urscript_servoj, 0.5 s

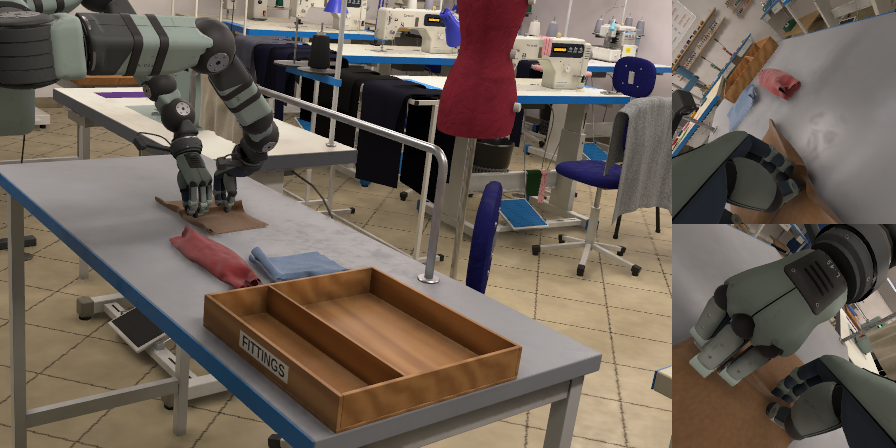R joints 97 2 30 62 -8 -35 -84, 550 13 832, 1 1 -100, -1 100 1, 2, tips 13 34 102, 18 48 104, 3 49 104, -11 46 102. L joints 107 7 25 90 -12 -18 -85, 466 8 832, -1 0 -100, 0 100 0, 0, tips 12 -34 103, 17 -47 104, 3 -48 104, -10 -45 103. Torso joints 747. Base. Camera -321 -1483 1354, 59 75 -30, 80 -59 9
servoj([1.6936, 0.0424, 0.5319, 1.0747, -0.1462, -0.6132, -1.4695]) # right
rq_move(248) # right
set_thumb([0.013, 0.034, 0.102]) # right
set_index([0.018, 0.048, 0.104]) # right
set_middle([0.003, 0.049, 0.104]) # right
set_ring([-0.011, 0.046, 0.102]) # right
servoj([1.8710, 0.1297, 0.4428, 1.5746, -0.2011, -0.3217, -1.4887]) # left
rq_move(254) # left
set_thumb([0.012, -0.034, 0.103]) # left
set_index([0.017, -0.047, 0.104]) # left
set_middle([0.003, -0.048, 0.104]) # left
set_ring([-0.010, -0.045, 0.103]) # left
set_torso([0.747])
set_base([0.000, 0.000, 0.0000])

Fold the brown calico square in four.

servoj([1.7382, 0.0542, 0.5303, 1.1259, -0.1417, -0.6071, -1.4595]) # right
rq_move(255) # right
set_thumb([0.014, 0.041, 0.099]) # right
set_index([0.018, 0.043, 0.103]) # right
set_middle([0.003, 0.048, 0.104]) # right
set_ring([-0.011, 0.047, 0.102]) # right
servoj([1.9160, 0.1408, 0.4415, 1.6140, -0.1959, -0.3255, -1.4790]) # left
rq_move(255) # left
set_thumb([0.014, -0.045, 0.099]) # left
set_index([0.017, -0.041, 0.102]) # left
set_middle([0.003, -0.047, 0.103]) # left
set_ring([-0.010, -0.044, 0.102]) # left
set_base([0.000, 0.000, -0.0002])
